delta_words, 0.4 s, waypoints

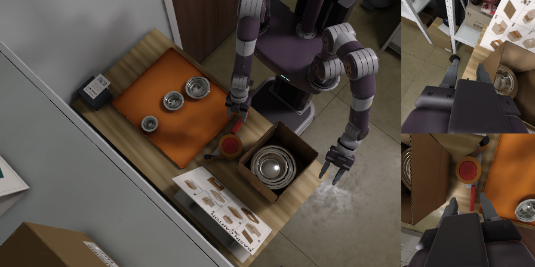R 44 1595 578, -5 95 -31, -93 7 36, 54. L 386 1553 300, -38 65 -66, -87 -1 48, 45. Base. Camera 2649, -6 95 30, 100 7 0

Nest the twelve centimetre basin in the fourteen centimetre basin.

R left 89 down 50 away 109 cw 19 L right 0 tipaway 0
